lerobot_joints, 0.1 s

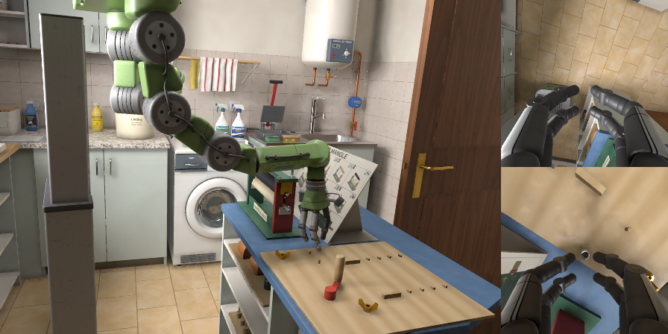R joints 1 9 33 50 140 110 -65, 562 -221 49, 4 -8 -100, -88 -48 1, 26, tips 18 -21 146, 18 21 147, -18 21 146, -18 -21 146. L joints 59 0 72 40 121 147 -111, 325 597 235, 0 0 -100, 99 11 0, 16, tips 18 16 147, 18 -16 147, -18 -16 147, -18 16 147. Torso joints 824. Base. Camera -118 -1154 524, 42 88 -23, 91 -42 6
{"right_j1.pos": 0.6, "right_j2.pos": 8.6, "right_j3.pos": 33.5, "right_j4.pos": 50.5, "right_j5.pos": 140.1, "right_j6.pos": 109.8, "right_j7.pos": -64.9, "right_grip.pos": 20, "right_thumb_x.pos": 18.0, "right_thumb_y.pos": -20.8, "right_thumb_z.pos": 146.4, "right_index_x.pos": 18.4, "right_index_y.pos": 20.7, "right_index_z.pos": 146.6, "right_middle_x.pos": -18.4, "right_middle_y.pos": 21.2, "right_middle_z.pos": 146.5, "right_ring_x.pos": -18.4, "right_ring_y.pos": -21.3, "right_ring_z.pos": 146.2, "left_j1.pos": 58.6, "left_j2.pos": -0.1, "left_j3.pos": 72.2, "left_j4.pos": 40.4, "left_j5.pos": 120.7, "left_j6.pos": 147.0, "left_j7.pos": -111.5, "left_grip.pos": 13, "left_thumb_x.pos": 18.4, "left_thumb_y.pos": 16.2, "left_thumb_z.pos": 146.7, "left_index_x.pos": 18.4, "left_index_y.pos": -15.8, "left_index_z.pos": 146.6, "left_middle_x.pos": -18.4, "left_middle_y.pos": -15.9, "left_middle_z.pos": 146.7, "left_ring_x.pos": -18.4, "left_ring_y.pos": 15.9, "left_ring_z.pos": 146.7, "t1.pos": 823.9, "forward.pos": 0.0, "left.pos": 0.0, "turn_left.pos": 0.0}

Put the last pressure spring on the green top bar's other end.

{"right_j1.pos": 0.6, "right_j2.pos": 9.5, "right_j3.pos": 31.1, "right_j4.pos": 49.7, "right_j5.pos": 141.6, "right_j6.pos": 106.7, "right_j7.pos": -62.8, "right_grip.pos": 15, "right_thumb_x.pos": 18.0, "right_thumb_y.pos": -16.8, "right_thumb_z.pos": 146.4, "right_index_x.pos": 18.4, "right_index_y.pos": 15.7, "right_index_z.pos": 146.6, "right_middle_x.pos": -18.4, "right_middle_y.pos": 16.2, "right_middle_z.pos": 146.5, "right_ring_x.pos": -18.4, "right_ring_y.pos": -17.3, "right_ring_z.pos": 146.2, "left_j1.pos": 58.6, "left_j2.pos": -0.2, "left_j3.pos": 72.2, "left_j4.pos": 40.4, "left_j5.pos": 120.7, "left_j6.pos": 147.0, "left_j7.pos": -111.5, "left_grip.pos": 13, "left_thumb_x.pos": 18.4, "left_thumb_y.pos": 16.1, "left_thumb_z.pos": 146.7, "left_index_x.pos": 18.4, "left_index_y.pos": -15.5, "left_index_z.pos": 146.8, "left_middle_x.pos": -18.4, "left_middle_y.pos": -15.5, "left_middle_z.pos": 146.8, "left_ring_x.pos": -18.4, "left_ring_y.pos": 15.6, "left_ring_z.pos": 146.8, "t1.pos": 823.9, "forward.pos": 0.0, "left.pos": -0.1, "turn_left.pos": 0.0}
